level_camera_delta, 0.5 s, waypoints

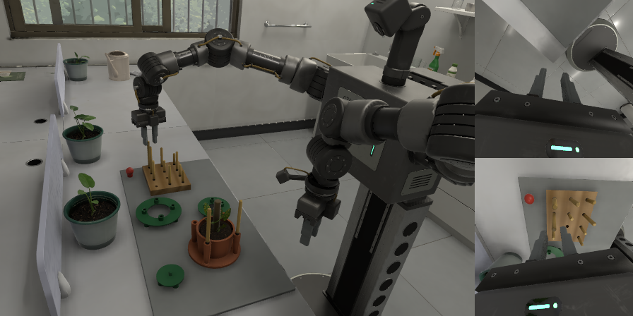R -273 595 1130, 0 100 0, 79 0 61, 26. L 208 526 594, 0 100 0, 60 0 80, 30. Base. Camera 773, 4 49 87, 100 -8 0

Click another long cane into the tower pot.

R499542500 B500500500
